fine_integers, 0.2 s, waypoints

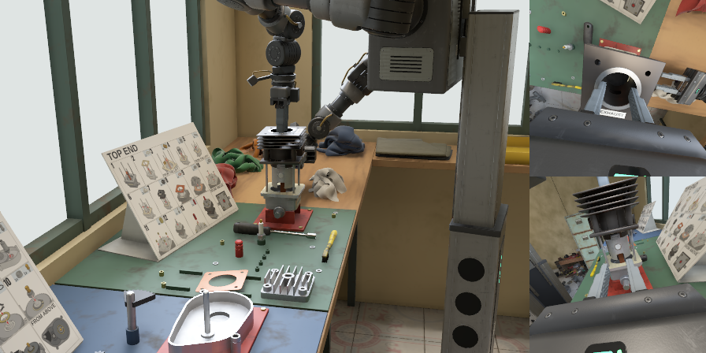R 454 -149 946, -21 98 0, 98 21 0, 30. L 427 -9 1080, 2 0 -100, 20 -98 0, 41. Base. Camera -261 1545 1435, 41 -87 -28, -90 -43 -1
45388,-14862,94555,-10517,-12993,-10489,2998,42739,-942,107967,-31238,-3174,-337,4086,0,0,0

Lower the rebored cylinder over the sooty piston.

45226,-14861,94625,-10509,-13008,-10502,2998,42539,-976,108250,-31272,-3184,-343,5547,-1,1,-2
